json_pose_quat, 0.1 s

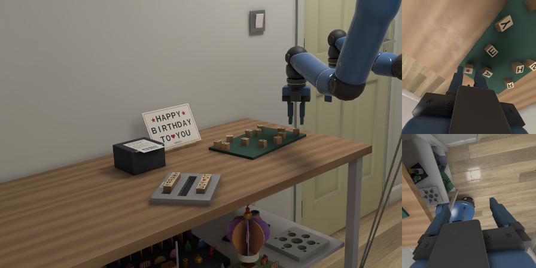R 549 -291 98, 0 0 -100, 0 -100 0, 94. L 514 4 65, 0 0 -100, 84 54 0, 28. Base. Camera -536 1363 505, 73 -63 -27, -66 -75 -4
{"right": {"position": [0.549, -0.291, 0.098], "rotation": [0.000, 1.000, 0.000, 0.000], "gripper": 0.094}, "left": {"position": [0.514, 0.004, 0.065], "rotation": [0.001, -0.480, -0.877, -0.001], "gripper": 0.028}, "base": [0.000, 0.000, 0.000]}

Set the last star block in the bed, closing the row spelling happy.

{"left": {"position": [0.514, 0.004, 0.060]}}
